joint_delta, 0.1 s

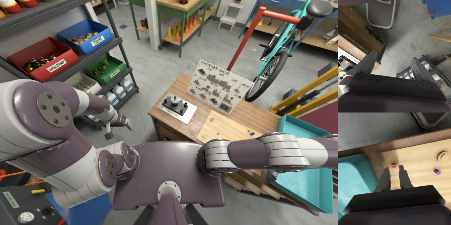R joints 93 53 21 89 0 17 -58, 41 -590 52, 0 0 -100, 57 82 1, 26. L joints 19 -19 31 137 0 31 -19, 234 247 281, 0 0 -100, 0 100 0, 94. Torso joints 848. Base. Camera 5 -4 855, 48 -1 -88, -3 -100 0

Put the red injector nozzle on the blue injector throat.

R503519502486500492497500 L500500500500500500501500 B500500500
